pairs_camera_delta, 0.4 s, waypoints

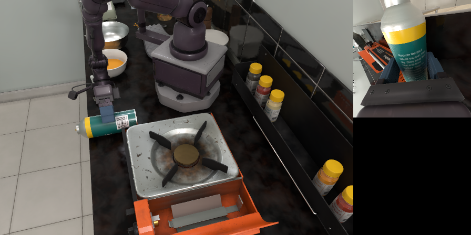R -218 3 902, 17 98 4, -18 -1 98, 64. Camera 1603, 0 -70 -71

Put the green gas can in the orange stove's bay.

position x=+1 y=-15 z=-17 rotation rx=-0.2 ry=-0.8 rz=-0.2 grip=-10
